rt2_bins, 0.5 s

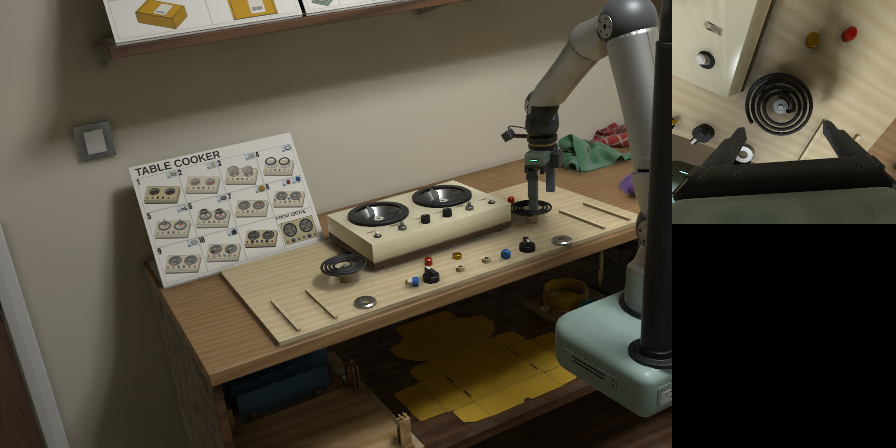R 462 -76 85, 1 -1 -100, 48 -88 1, 110. Base. Camera -776 1033 690, 85 -38 -36, -45 -89 -11

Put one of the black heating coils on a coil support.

0 132 132 113 128 128 128 0 128 128 128
